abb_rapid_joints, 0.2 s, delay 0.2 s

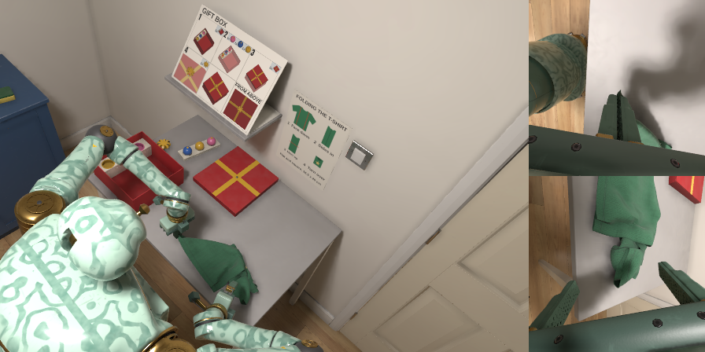R joints 82 40 -132 137 24 -88 43, 355 -134 876, 63 23 -74, 70 25 67, 110. L joints 89 38 -113 111 -128 79 -38, 397 165 867, -1 0 -100, 100 -6 -1, 3. Torso joints 361. Base. Camera -41 -393 2097, 55 34 -77, 67 -72 16
T_ROB_R: MoveAbsJ [82.4,40.4,-132.3,137.0,23.5,-87.9,42.6], vmax, fine, tool0;
T_ROB_R: g_MoveTo 110.0;
T_ROB_L: MoveAbsJ [88.8,38.3,-113.3,111.5,-128.4,79.1,-38.4], vmax, fine, tool0;
T_ROB_L: g_MoveTo 3.0;
Set_torso [360.8];
Set_base [0.0,0.0,0.0];

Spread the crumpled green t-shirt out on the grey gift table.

T_ROB_R: MoveAbsJ [82.4,40.4,-132.3,137.0,23.6,-88.0,42.6], vmax, fine, tool0;
T_ROB_L: MoveAbsJ [88.4,41.8,-113.0,112.5,-128.8,78.9,-35.7], vmax, fine, tool0;
T_ROB_L: g_MoveTo 2.9;
Set_base [0.0,-0.1,0.0];
